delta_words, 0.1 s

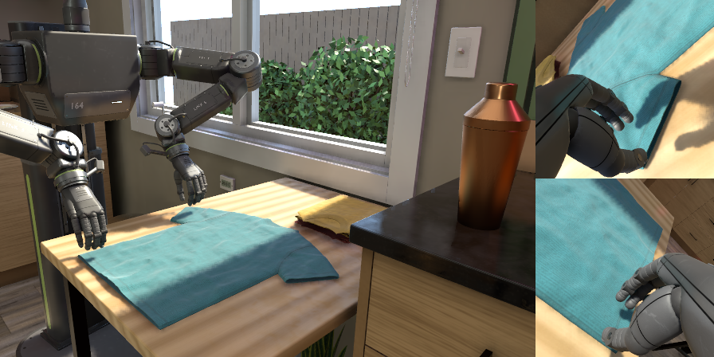R -358 383 817, 0 100 0, 70 0 -71, 30, tips 13 18 104, 18 60 106, 3 61 105, -10 61 102, -23 63 92. L -212 384 1083, 0 100 1, -71 -1 71, 29, tips 13 -18 104, 18 -61 105, 3 -60 105, -10 -61 102, -23 -63 92. Base. Camera 421, 1 28 96, 100 -2 0

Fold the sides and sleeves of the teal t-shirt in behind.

R down 1 open 1t500500500i500501500m500500500r500500500l500500500 L down 1 near 1t500500500i500499500m500500500r500500500l500500500
